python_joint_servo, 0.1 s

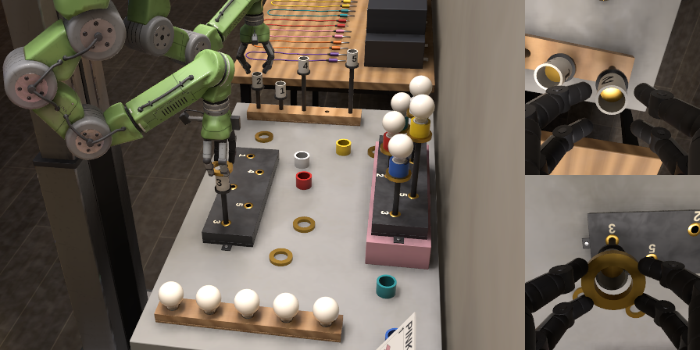R joints -30 -59 78 95 117 151 57, 286 -78 212, 0 0 -100, 0 100 0, 42, tips 19 -28 147, 18 30 146, -18 28 146, -18 -26 146. L joints 64 -19 64 67 58 -146 4, 250 543 177, 0 -1 -100, -98 -17 0, 36, tips 19 26 146, 18 -26 147, -18 -26 147, -18 25 147. Torso joints 799. Base. Camera 679 -1436 1121, -18 81 -56, 98 18 -4
right.servo_j([-0.524, -1.035, 1.367, 1.658, 2.043, 2.641, 0.996])
right.gripper.move(0.042)
right.move_thumb(0.019, -0.028, 0.147)
right.move_index(0.018, 0.030, 0.146)
right.move_middle(-0.018, 0.028, 0.146)
right.move_ring(-0.018, -0.026, 0.146)
left.servo_j([1.117, -0.336, 1.110, 1.170, 1.021, -2.540, 0.075])
left.gripper.move(0.036)
left.move_thumb(0.019, 0.026, 0.146)
left.move_index(0.018, -0.026, 0.147)
left.move_middle(-0.018, -0.026, 0.147)
left.move_ring(-0.018, 0.025, 0.147)
torso.move(0.799)
base.move(0.000, 0.000, 0.000)

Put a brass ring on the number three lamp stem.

right.servo_j([-0.521, -1.037, 1.362, 1.664, 2.046, 2.638, 0.997])
right.gripper.move(0.027)
right.move_thumb(0.018, -0.017, 0.144)
right.move_index(0.018, 0.014, 0.142)
right.move_middle(-0.018, 0.013, 0.142)
right.move_ring(-0.018, -0.013, 0.142)
left.gripper.move(0.035)
left.move_thumb(0.018, 0.026, 0.146)
left.move_index(0.018, -0.026, 0.146)
